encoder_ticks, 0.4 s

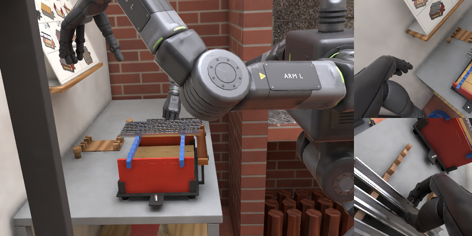R joints 44 56 -24 43 92 -93 -120, 450 -543 851, 21 -5 -98, 0 100 -5, 16, tips 13 29 124, 23 60 125, 6 60 125, -10 41 58, -21 40 53. L joints 94 25 -39 69 71 -102 16, 560 157 1268, -11 -16 -98, -90 43 3, 96, tips 15 12 123, 21 -106 124, 4 -106 125, -13 -107 122, -28 -104 102. Torso joints 325. Base. Camera 351 900 1364, 5 -95 -31, -100 -4 -5
2547,2681,1770,2540,3093,992,677,16,13,29,124,23,60,125,6,60,125,-10,41,58,-21,40,53,3118,2332,1606,2836,2861,882,2228,96,15,12,123,21,-106,124,4,-106,125,-13,-107,122,-28,-104,102,325,0,0,2048

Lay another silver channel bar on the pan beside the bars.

2549,2682,1770,2545,3093,985,684,1,18,59,112,21,45,120,5,46,118,-10,42,56,-21,41,51,3118,2332,1606,2835,2861,882,2228,96,15,12,123,21,-106,124,4,-106,125,-13,-107,122,-28,-104,102,325,0,0,2048
